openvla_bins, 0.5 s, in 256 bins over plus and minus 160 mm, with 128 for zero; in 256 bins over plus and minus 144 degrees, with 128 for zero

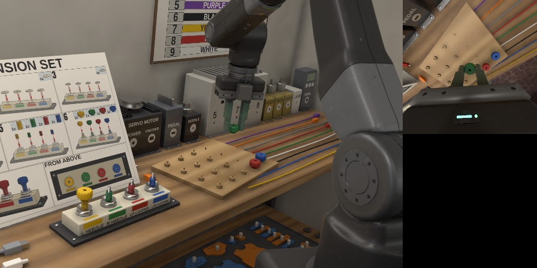R 80 -22 1197, -12 93 34, 96 2 28, 26. Base. Camera 492, 11 -93 -34

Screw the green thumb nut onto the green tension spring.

72 144 55 129 121 125 30 128 128 128
